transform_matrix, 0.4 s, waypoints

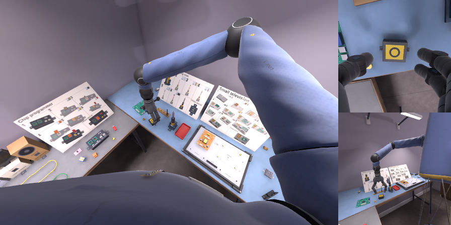R 553 257 863, -1 -1 -100, -62 -78 1, 74, tips 0 -49 177, 15 48 178, -15 47 178. Base. Head 14 54. Camera 128 19 1571, 56 14 -81, 24 -97 0
matrix: 0.783 -0.622 -0.008 0.553 -0.622 -0.783 -0.007 0.257 -0.002 0.011 -1.000 0.863; gripper: 0.074; thumb: 0.000 -0.049 0.177; index: 0.015 0.048 0.178; middle: -0.015 0.047 0.178
base: 0.000 0.000 0.000
head: 0.243 0.947

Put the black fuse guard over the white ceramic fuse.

matrix: 0.790 -0.613 -0.013 0.549 -0.613 -0.790 -0.007 0.257 -0.006 0.014 -1.000 0.811; middle: -0.015 0.048 0.178
base: 0.000 0.000 0.001
